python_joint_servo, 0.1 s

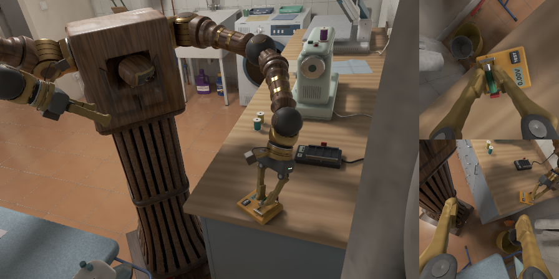R joints 143 49 35 116 -11 -49 90, 383 -135 303, -14 74 -66, 97 24 7, 100. L joints 85 29 73 54 119 57 -58, 628 203 58, 11 -38 -92, -95 -30 1, 12. Torso joints 473. Camera 1167 -104 641, -80 26 -53, 38 92 -12
right.servo_j([2.496, 0.861, 0.603, 2.026, -0.194, -0.863, 1.571])
right.gripper.move(0.100)
left.servo_j([1.488, 0.506, 1.274, 0.935, 2.074, 1.003, -1.010])
left.gripper.move(0.012)
torso.move(0.473)

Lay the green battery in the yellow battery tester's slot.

left.servo_j([1.459, 0.494, 1.274, 0.915, 2.069, 0.980, -1.029])
left.gripper.move(0.000)
